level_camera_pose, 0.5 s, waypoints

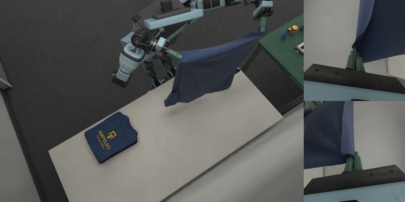R 84 865 551, 89 24 -39, 21 -97 -12, 3. L 498 868 695, -6 31 -95, 2 95 31, 3. Base. Camera 1623, -5 93 36, 100 5 0
R521716388589524461521403488003 L624717424494531405502595531003 B500500500

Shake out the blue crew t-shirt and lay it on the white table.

R521727388589524461521403488000 L625728424494531405502595531000
